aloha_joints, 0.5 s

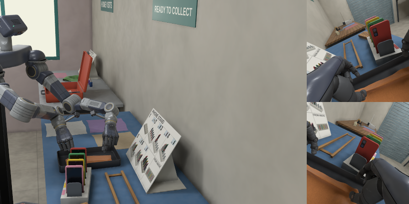R joints 26 77 -118 105 30 -103 152, 482 -172 75, 35 -5 -93, 50 -84 23, 20, tips 15 23 125, 16 71 126, 6 44 74, -10 40 66, -21 39 60. L joints -9 57 -18 35 62 -64 -47, 619 -99 79, -13 -33 -94, -50 84 -23, 21, tips 15 -22 124, 15 -72 125, 7 -44 74, -10 -40 66, -22 -39 59. Torso joints 582. Base. Camera 1176 -1644 820, -19 94 -28, 98 21 4
[-0.163, 0.993, -0.321, 0.608, 1.085, -1.112, -0.829, 0.22, 0.015, -0.022, 0.124, 0.015, -0.072, 0.125, 0.007, -0.044, 0.074, -0.010, -0.040, 0.066, -0.022, -0.039, 0.059, 0.455, 1.352, -2.051, 1.827, 0.523, -1.803, 2.655, 0.21, 0.015, 0.023, 0.125, 0.016, 0.071, 0.126, 0.006, 0.044, 0.074, -0.010, 0.040, 0.066, -0.021, 0.039, 0.060, 0.582, 0.000, 0.000, 0.000]

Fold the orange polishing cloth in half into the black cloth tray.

[-0.050, 0.912, -0.374, 0.873, 0.992, -1.294, -0.659, 0.49, 0.015, -0.004, 0.124, 0.015, -0.089, 0.125, 0.006, -0.044, 0.073, -0.010, -0.040, 0.066, -0.021, -0.039, 0.059, 0.381, 1.337, -1.923, 1.881, 0.622, -1.893, 2.670, 0.50, 0.015, 0.004, 0.125, 0.015, 0.089, 0.126, 0.006, 0.044, 0.074, -0.010, 0.041, 0.066, -0.021, 0.039, 0.060, 0.582, 0.000, 0.000, 0.000]
